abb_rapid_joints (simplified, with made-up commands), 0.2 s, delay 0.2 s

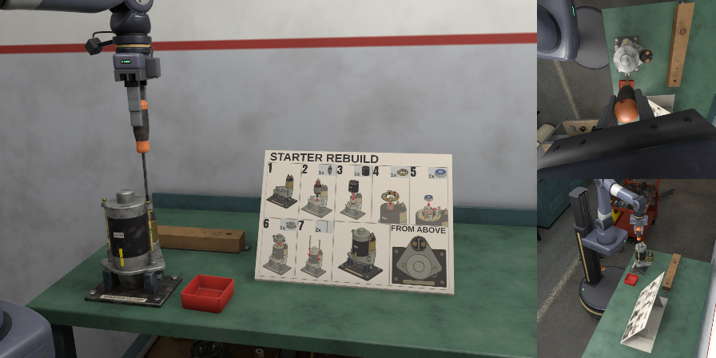R joints 15 11 79 -1 91 51, 419 -96 372, -2 -1 -100, 91 41 -2, 31. Torso joints 509. Camera -300 -674 495, 88 38 -27, 39 -92 -2
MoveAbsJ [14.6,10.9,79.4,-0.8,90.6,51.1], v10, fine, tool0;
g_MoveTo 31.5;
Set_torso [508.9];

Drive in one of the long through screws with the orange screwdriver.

MoveAbsJ [14.8,11.3,79.0,0.0,90.4,104.8], v20, fine, tool0;
g_MoveTo 22.6;
